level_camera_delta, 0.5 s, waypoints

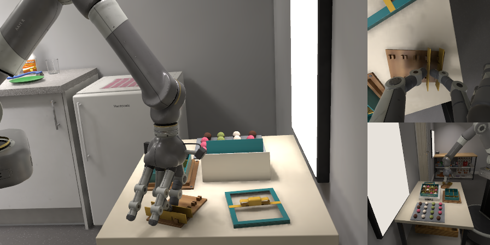R -74 475 928, -4 100 -7, -48 -8 -88, 5, tips 0 -16 176, 30 124 157, 0 12 178, -30 125 157. Base. Camera 515, -2 28 96, 100 9 0

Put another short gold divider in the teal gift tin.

R501497502500500500495t500508498i500494505m500490497r500496503 B500500500
